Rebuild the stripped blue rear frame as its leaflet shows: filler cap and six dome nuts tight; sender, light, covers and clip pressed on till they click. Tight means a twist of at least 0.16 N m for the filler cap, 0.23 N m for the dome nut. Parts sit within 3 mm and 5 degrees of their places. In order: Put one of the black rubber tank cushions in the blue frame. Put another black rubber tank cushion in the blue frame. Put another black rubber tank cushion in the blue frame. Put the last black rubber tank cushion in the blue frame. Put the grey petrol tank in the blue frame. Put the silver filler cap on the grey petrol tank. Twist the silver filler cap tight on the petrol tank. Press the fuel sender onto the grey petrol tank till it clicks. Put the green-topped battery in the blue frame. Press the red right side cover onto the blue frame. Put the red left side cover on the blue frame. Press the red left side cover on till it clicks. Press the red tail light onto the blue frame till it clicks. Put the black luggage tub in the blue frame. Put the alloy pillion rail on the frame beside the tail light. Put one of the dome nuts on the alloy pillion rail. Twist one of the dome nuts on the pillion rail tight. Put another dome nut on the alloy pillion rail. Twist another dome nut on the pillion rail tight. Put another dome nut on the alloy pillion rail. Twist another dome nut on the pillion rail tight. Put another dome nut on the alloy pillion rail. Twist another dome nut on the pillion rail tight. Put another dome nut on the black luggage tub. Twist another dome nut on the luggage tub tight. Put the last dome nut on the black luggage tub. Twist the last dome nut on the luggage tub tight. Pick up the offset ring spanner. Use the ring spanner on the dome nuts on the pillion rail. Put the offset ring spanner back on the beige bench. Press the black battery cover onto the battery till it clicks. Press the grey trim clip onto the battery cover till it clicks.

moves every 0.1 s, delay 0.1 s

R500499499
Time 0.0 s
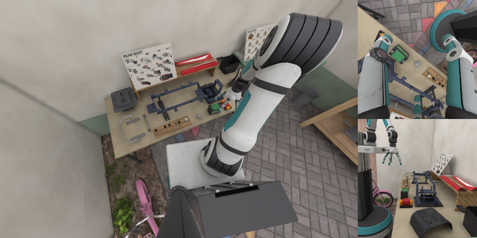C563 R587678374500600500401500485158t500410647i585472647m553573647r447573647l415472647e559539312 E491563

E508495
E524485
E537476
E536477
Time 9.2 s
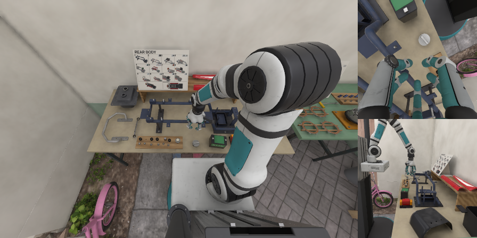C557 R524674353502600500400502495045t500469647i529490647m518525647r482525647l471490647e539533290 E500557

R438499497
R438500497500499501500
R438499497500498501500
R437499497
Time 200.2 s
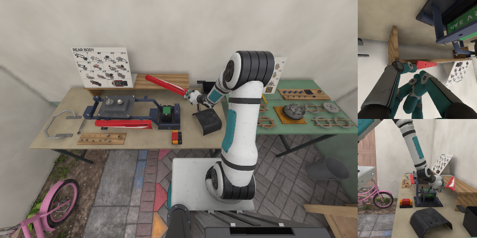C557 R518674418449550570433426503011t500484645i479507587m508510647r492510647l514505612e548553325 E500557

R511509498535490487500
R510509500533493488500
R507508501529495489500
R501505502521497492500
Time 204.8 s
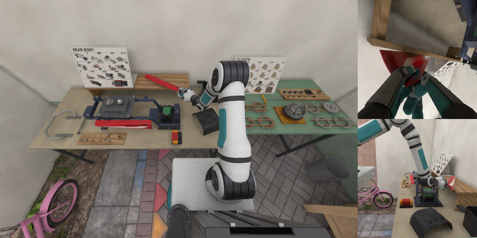C557 R504673430441527576430437468007t500494644i479508586m508513648r493512648l514508610e543566335 E500557

R502489499485500509500
R502488500484500509500
R501489500484500509500
R500489500485500509500
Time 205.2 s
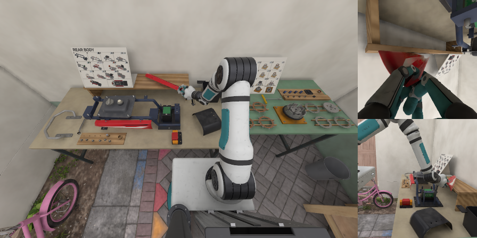C557 R504668430436537568440421486006t500494645i479508586m507511647r492511648l514508610e545560331 E500557

R501489499485500509500
R501488500484500509500
R501489500484500509500
R501490499485500509500m500497499r501498498
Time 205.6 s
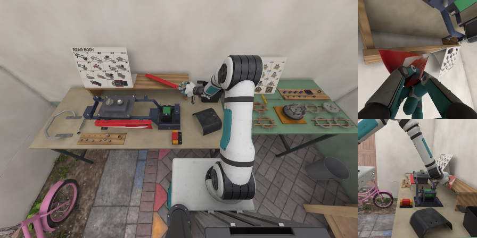C557 R504664430432542560449414503006t500494645i479508586m507511647r492511648l514508610e546558329 E500557

R501489499485500509500m500496498r502497497
R501489500486500508500m500493497r503496496
R501489500493500508500m501490496r504494496
R501491499500500507500m501487494r504493496
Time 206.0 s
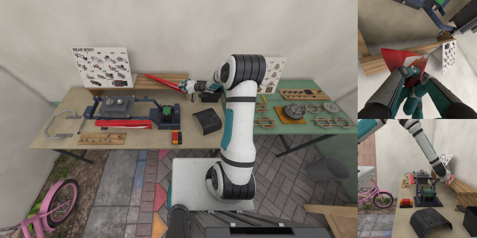C557 R504660430427544551461411522006t500494644i479508586m507513648r493511646l514508610e548557328 E500557

R502492499503500506500m500485493r504492496
R502492499504500506500
R501492499505500507500
R501493499504500507500
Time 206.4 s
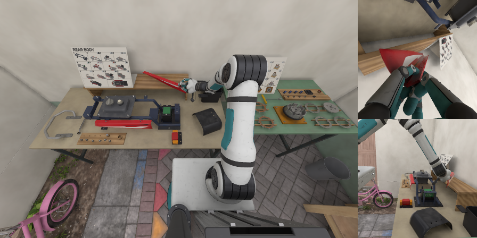C557 R504657430423536553468407517005t500494645i479508586m508511647r493510646l514508610e549558329 E500557

hold
R502498499502500502500
hold
hold
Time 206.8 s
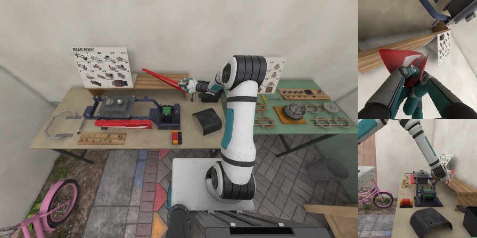C557 R504656430422532554471405515005t500494645i479508586m508511647r493510646l514508610e550559330 E500557

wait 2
R500498499
hold
R500498499
hold
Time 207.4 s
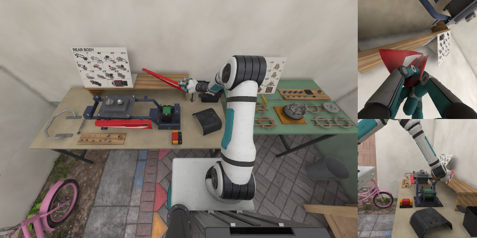C557 R504656430422532554471405515005t500493645i479508586m508511647r493510646l514508610e550558329 E500557

hold
hold
R499490499
R497482499500499501500
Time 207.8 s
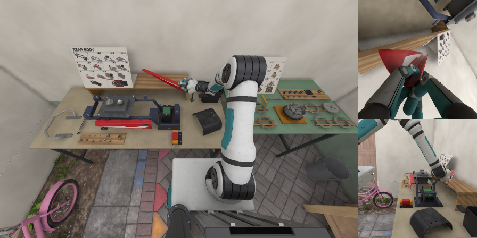C557 R504655430422532554471405516005t500493645i479508586m508510647r493509646l514508610e549558329 E500557

R495474499500498500500
R494470499501498500500
R493467499501498500500
R492466500500498501500
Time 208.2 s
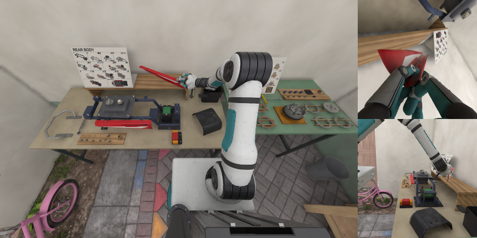C557 R501645430421533552470406515005t500493645i479508586m508510647r494509646l514508610e548554325 E500557

R492465500500498501500
R493466500501498500500
R493466500501497500500
R492466500
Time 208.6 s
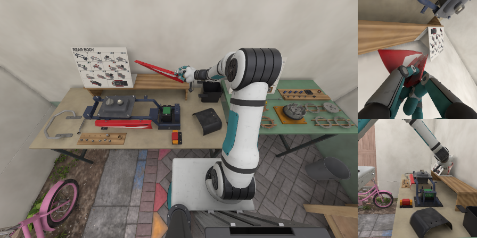C557 R497630430420534549469406514005t500493645i479508586m508510647r494509646l514508610e547547318 E500557

R489470500501497500500
R485476500501496500500
R480483501500494500500
R475489502500493500500
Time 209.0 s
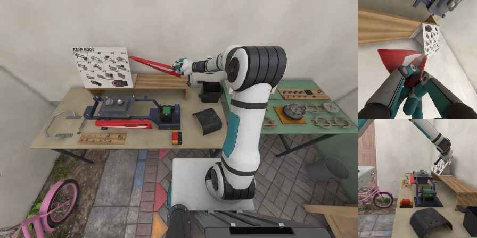C557 R490620431418535544467406512005t500493645i479508586m508510647r494509646l514508610e545545315 E500557

R471495502501492500500
R469497502501492500500
R468499501501492500500
R468499502501492501500
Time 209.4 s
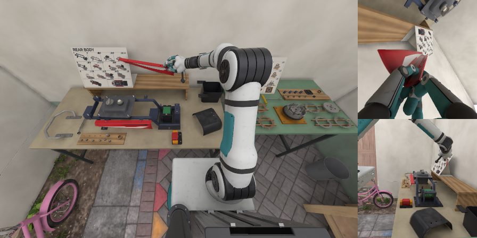C557 R477619432413537534464407508005t500493645i479508586m508510647r494509646l514508610e540549320 E500557

R471503502501492501500
R474507501501493501500
R479514501501494502500
R482520500501495502500
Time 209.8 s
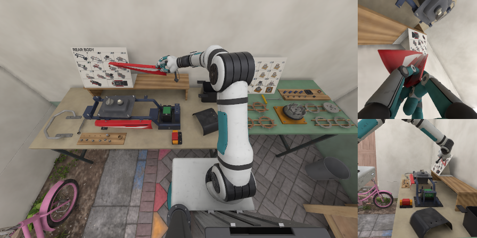C557 R466621433411536526463407504005t500493645i479508586m508510647r494509646l514508610e537554324 E500557

R486526500501496502500
R487528500501497501500
R488529500501497501500
R488529500501497502500
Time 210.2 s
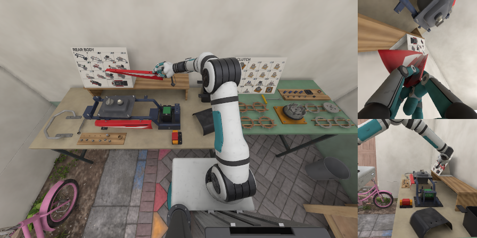C557 R459633433409536521464407501005t500493645i479508586m508510647r494509646l514508610e534561331 E500557

R488530500500497502500
R488529501500497501500
R488529500501496501500
R488529500501496502500
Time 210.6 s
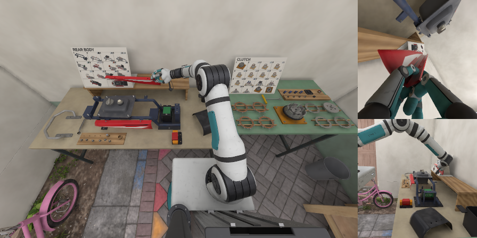C557 R453648434408535515464407499005t500493645i479508586m508510647r494509646l514508610e530574338 E500557

R488529500501497502500
R488529500501497502500
R488529500501497502500
R487529500501497502500
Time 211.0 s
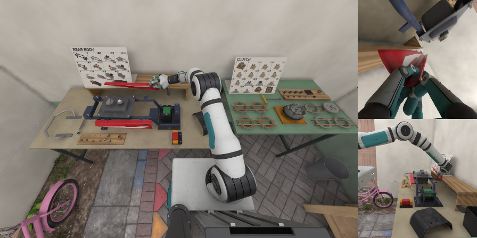C557 R448660434407534511466406497005t500493645i479508586m508510647r494509646l514508610e527583342 E500557

R487529500501497502500
R488529500500497502500
R491527500500498502500
R493525499501499502500
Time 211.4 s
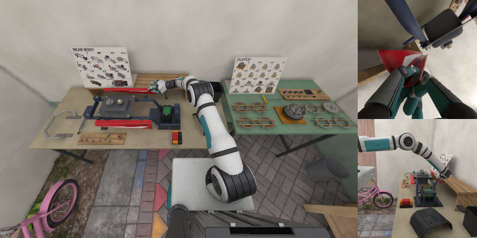C557 R442673435406532507467406495005t500493645i479508586m508510647r494509646l514508610e524597346 E500557

R496521499
R498518499500499501500m498500500r499501501
R500514499m497500500r498502502
R501510499m496499499r498502502
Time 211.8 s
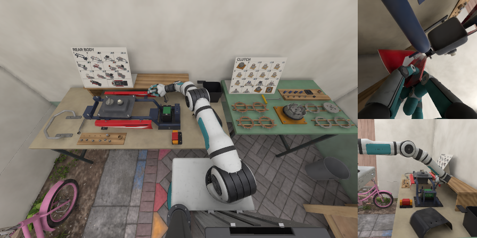C557 R440683435405532505468406494006t500494645i479508586m508511647r493510647l514508610e523607348 E500557

R501504499m497495498r498500501
R501500499m498492497r499498500
R501498498500501501500m498490496r500497499
hold
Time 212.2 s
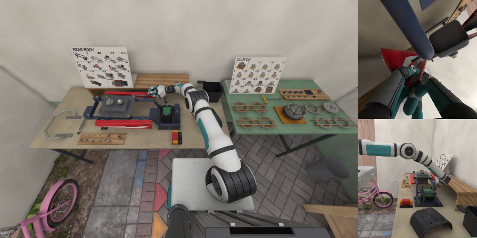C557 R440685435405532506468406494006t500494645i479508586m507512648r492511648l514508610e523611348 E500557

R501498499
hold
hold
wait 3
R502497499
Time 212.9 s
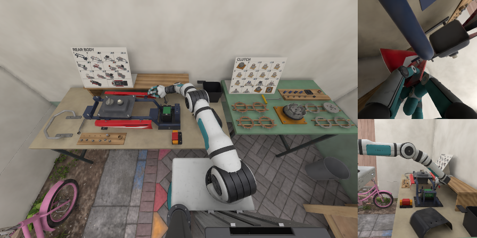C557 R440685435405532506468405495006t500495645i479508586m507512648r492511648l514508610e523610348 E500557

hold
hold
hold
R501503499501498501500
R501508499502497500500
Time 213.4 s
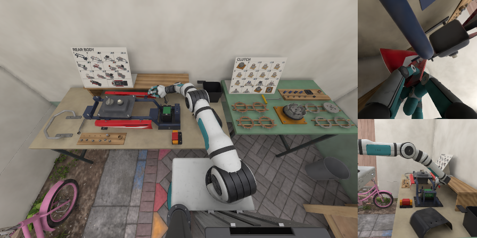C557 R440685435405532506468405495006t500494645i479508586m507512648r492511648l514508610e523610348 E500557

R502507499
hold
R501498498
hold
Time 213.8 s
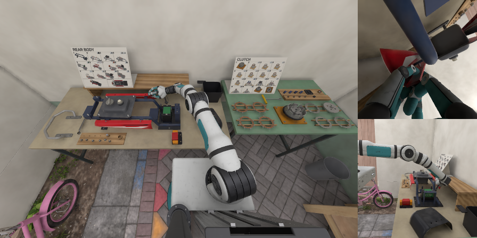C557 R440688435406533504467406492006t500494645i479508586m507512648r492511648l514508610e523614348 E500557

hold
hold
hold
R502500498501500501500
R502501498
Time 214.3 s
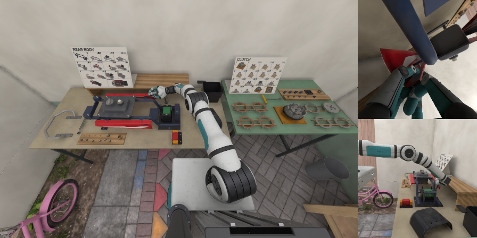C557 R440688435406533504467406492006t500494645i479508586m507512648r492511648l514508610e523613348 E500557

R501502498m501497498r501499499
R501502499m501495497r502498498
R501502499m502494497r503497497
R501501499m502491495r503495496
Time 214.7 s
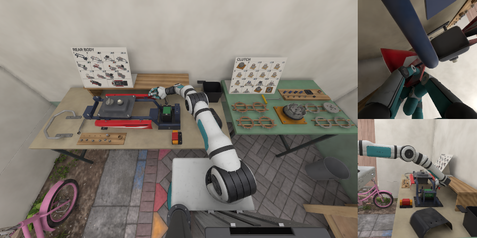C557 R440689435406533504467406492006t500495644i479508586m507513647r493511647l514508610e523614348 E500557

Rm502488494r503494496
Rm501486494r503493496
hold
hold
R501499498
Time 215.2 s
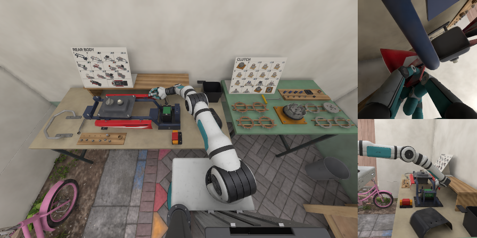C557 R440690435406533504467406492006t500494645i479508586m508512647r493511646l514508609e523615348 E500557

R501500498
R501500498500500500500
Rm499497500r500499501
Rm498494500r500498501
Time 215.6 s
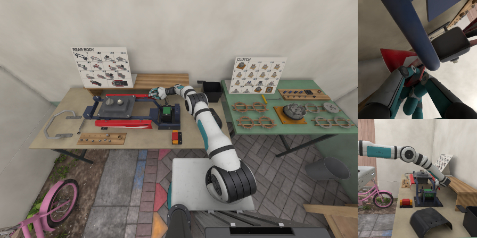C557 R440690435406533505467406492006t500494645i479508586m508512647r493511646l514508610e523616348 E500557

Rm498492499r500496500
Rt500504496m500492497r499497499
Rt500486503m502493496r498498498
Rt500486503m506496498r496502499
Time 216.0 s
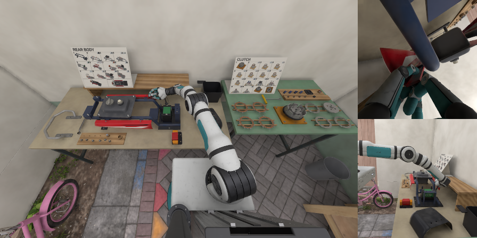C557 R440690435406533504467406492006t500492645i479507586m507511648r492510647l515507610e523615348 E500557

Rt500486502m508500499r497504499
R501500499t500494500m506504500r500503500
R501500499t500504497m503506500r502501500
Rt500508496m497507501r502500501
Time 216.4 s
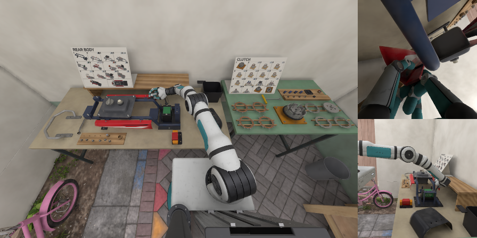C557 R440690435406532504467406492021t500478647i479507586m513510646r490512646l515506610e523616348 E500557

Rt500509496m495502501
Rt500507496m496498501
Rt500505496m498496500
Rt500503497
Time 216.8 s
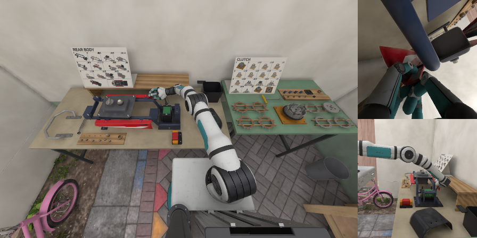C557 R440690435406533505467406492013t500488642i479507586m509514647r491512647l515506610e523616348 E500557

Rt500501498
Rt500499499
R502498499t500497499
R506498499t500496499
R512498499t500501498
R517498499t500506497
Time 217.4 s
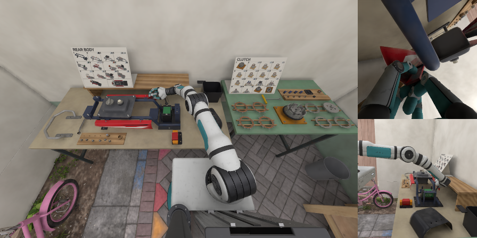C557 R441690435406533504467406492013t500485640i479507586m509512647r491512647l515506610e523615348 E500557

R520497499
R521496499t500508496
R521495498500500499500t500508494
R520491499m499498499
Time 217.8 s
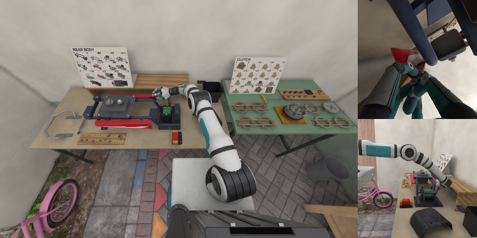C557 R449690435406533505467406492010t500492637i479507586m509513647r491512647l515506610e528611349 E500557

R516486499500500500500t500503496m499499499
R511484499t500498503
R507484499t500496505
R504489499t500496505
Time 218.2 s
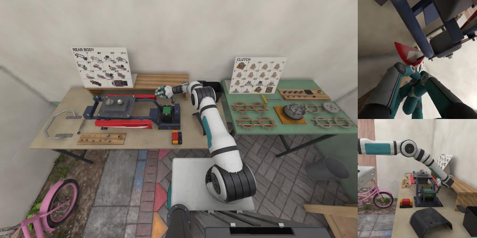C557 R455685435406533505467406492005t500496633i479507586m508511646r491512647l515506610e530606349 E500557

Rt500497504
R501498499t500497503
hold
R499496499500501499500t500498502
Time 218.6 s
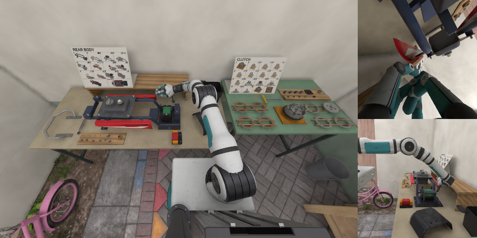C557 R456683435406533505467406492009t500491640i479507586m508511646r491512647l515506610e530604349 E500557

R493488498496503494500
R486480498493507491500t500499502
R484478498499514495500t500499502
R486482496507521501500t500498502
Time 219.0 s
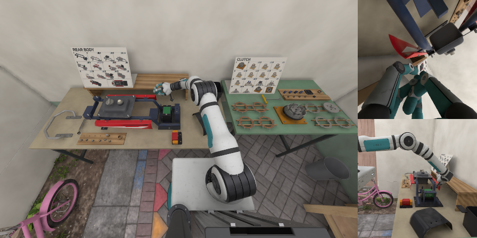C557 R451677435410541513459409500010t500489642i479507586m508511646r491512647l515506610e527592345 E500557

R488484496510524500500
R488484497510524495500t500498502
R488485497509523490500
R488488497506521487500t500499501
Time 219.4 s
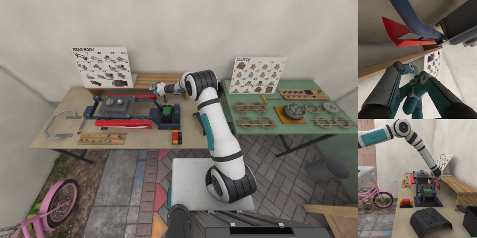C557 R446671435420540545456410502012t500487644i479507586m508511646r491512647l515506610e522578338 E500557

R488490497503519485500
R487490498498517484500
R484488498493516484500
R485488499491515486500
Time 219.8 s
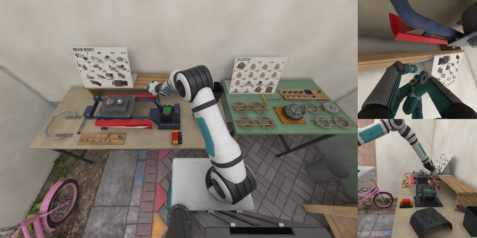C557 R441668435448557564438424518012t500486645i479507586m508511646r491512647l515506610e511566326 E500557

R486493498491512489500
R489496500493511491500
R490496501493512492500
R488495502491514491500
